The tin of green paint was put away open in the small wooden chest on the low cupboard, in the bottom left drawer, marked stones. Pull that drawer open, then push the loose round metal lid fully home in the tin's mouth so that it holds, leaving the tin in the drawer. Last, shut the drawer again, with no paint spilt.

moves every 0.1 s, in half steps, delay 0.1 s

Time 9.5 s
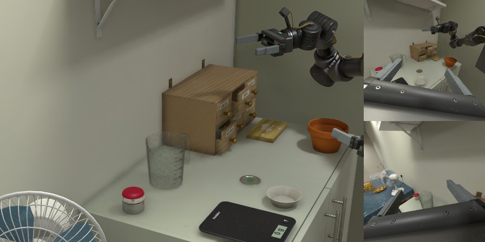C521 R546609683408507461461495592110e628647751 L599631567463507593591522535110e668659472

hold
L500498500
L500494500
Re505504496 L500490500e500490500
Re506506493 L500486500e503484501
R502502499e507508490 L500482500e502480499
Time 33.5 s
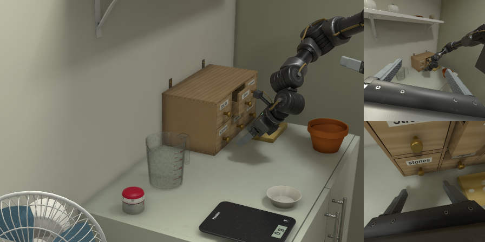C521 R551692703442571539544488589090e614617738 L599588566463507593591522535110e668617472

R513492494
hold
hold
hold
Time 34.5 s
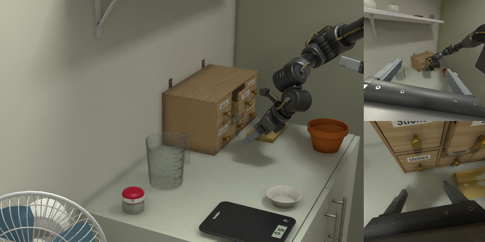C521 R555690702442572539545488589090e618623736 L599589567463507593591522535110e668617472

hold
hold
hold
hold
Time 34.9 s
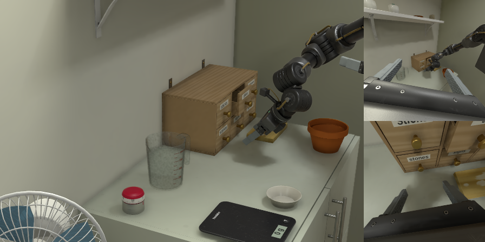C521 R555690702442572539545488589090e618623736 L599589567463507593591522535110e668617472

hold
hold
hold
hold
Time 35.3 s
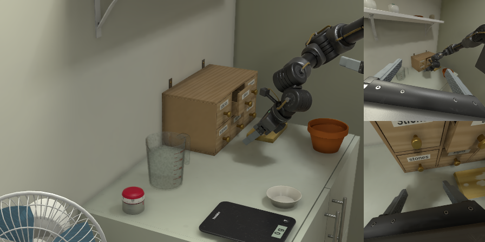C521 R555690702442572539545488589090e618623736 L599589567463507593591522535110e668617472

done
